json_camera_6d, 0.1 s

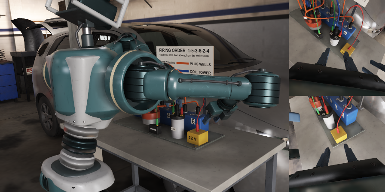R 274 100 1163, -24 57 79, 91 -14 38, 45. L 127 33 1208, 25 54 80, 95 4 -32, 45. Base. Camera 1330, -5 -98 -22
{"right": {"position": [0.274, 0.100, 1.163], "rotation": [-0.325, -0.810, 0.487, 0.914, -0.138, 0.381], "gripper": 0.045}, "left": {"position": [0.127, 0.033, 1.208], "rotation": [0.200, -0.839, 0.507, 0.948, 0.036, -0.316], "gripper": 0.045}, "base": [0.000, 0.000, 0.000]}

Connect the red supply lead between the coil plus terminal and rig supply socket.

{"right": {"position": [0.275, 0.096, 1.139], "rotation": [-0.325, -0.810, 0.488, 0.913, -0.135, 0.384], "gripper": 0.050}, "left": {"position": [0.115, 0.031, 1.186], "rotation": [0.200, -0.836, 0.510, 0.949, 0.037, -0.312], "gripper": 0.050}, "base": [0.000, 0.000, 0.000]}
